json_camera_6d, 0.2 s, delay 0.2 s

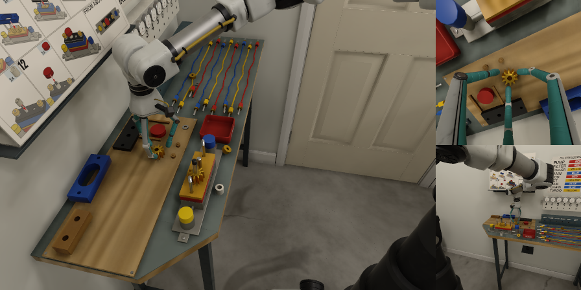R -172 7 876, 3 69 72, -92 31 -26, 47, tips 0 -30 199, 26 15 199, -26 15 199. Base. Camera 663, -3 -69 -72
{"arm": {"position": [-0.172, 0.007, 0.876], "rotation": [0.398, 0.652, -0.646, -0.917, 0.307, -0.255], "gripper": 0.047, "thumb": [0.000, -0.030, 0.199], "index": [0.026, 0.015, 0.199], "middle": [-0.026, 0.015, 0.199]}, "base": [0.000, 0.000, 0.000]}

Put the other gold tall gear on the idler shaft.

{"arm": {"position": [-0.172, 0.011, 0.881], "rotation": [0.399, 0.652, -0.645, -0.916, 0.307, -0.257], "gripper": 0.047, "thumb": [0.000, -0.030, 0.199], "index": [0.026, 0.015, 0.199], "middle": [-0.026, 0.015, 0.199]}, "base": [0.000, 0.000, 0.000]}
